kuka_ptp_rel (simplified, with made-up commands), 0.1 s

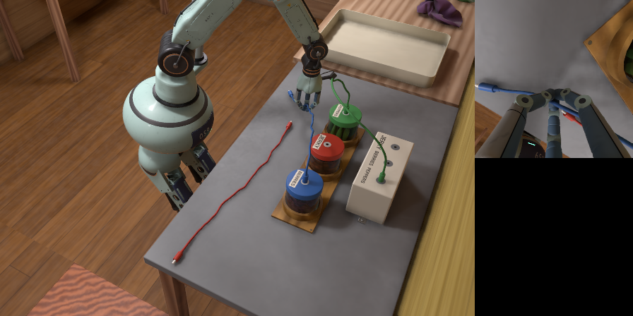R joints -30 26 115 -8 33 108, 367 218 44, 0 -1 -100, 31 -95 1, 0, tips 0 -5 147, 4 4 147, -6 4 146. Torso joints 277. Base. Camera 775 -1044 1106, -34 61 -71, 88 48 0

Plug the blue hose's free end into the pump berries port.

PTP_REL {A1 0.01, A2 0.98, A3 -0.30, A4 -0.17, A5 -0.70, A6 0.30}
GRIP(41.3)
